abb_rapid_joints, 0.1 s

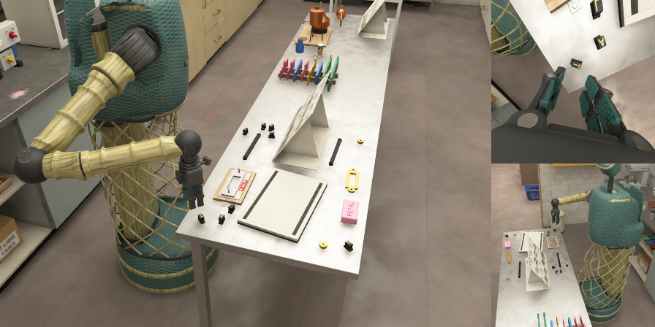R joints 130 122 43 136 68 96 163, 351 -539 114, 0 -1 -100, 62 -79 0, 38. Torso joints 763. Base. Camera 734 -1677 1149, -14 79 -60, 99 17 -1
MoveAbsJ [129.7,121.7,43.1,135.6,67.7,96.4,162.9], vmax, fine, tool0;
g_MoveTo 38.1;
Set_torso [762.8];
Set_base [0.0,0.0,0.0];

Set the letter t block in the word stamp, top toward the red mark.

MoveAbsJ [129.6,121.7,42.0,135.1,66.9,95.5,162.7], vmax, fine, tool0;
